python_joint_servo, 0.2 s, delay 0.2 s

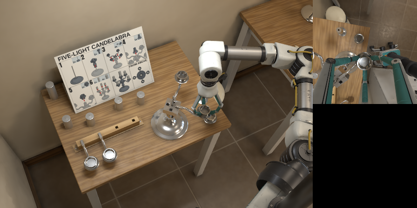R joints 93 65 -89 109 -86 97 86, 428 -276 217, -10 -2 -99, -75 66 6, 41, tips 0 -27 199, 23 13 199, -24 14 198. Torso joints 360. Base. Camera 100 443 1552, 32 -39 -86, -73 -69 4
arm.servo_j([1.622, 1.132, -1.548, 1.902, -1.503, 1.692, 1.497])
arm.gripper.move(0.041)
arm.move_thumb(0.000, -0.027, 0.199)
arm.move_index(0.023, 0.013, 0.199)
arm.move_middle(-0.024, 0.014, 0.198)
torso.move(0.360)
base.move(0.000, 0.000, 0.000)

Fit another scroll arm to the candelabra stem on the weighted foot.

arm.servo_j([1.643, 1.123, -1.534, 1.894, -1.479, 1.726, 1.504])
arm.gripper.move(0.047)
arm.move_thumb(0.000, -0.030, 0.198)
arm.move_index(0.026, 0.015, 0.199)
arm.move_middle(-0.027, 0.016, 0.198)
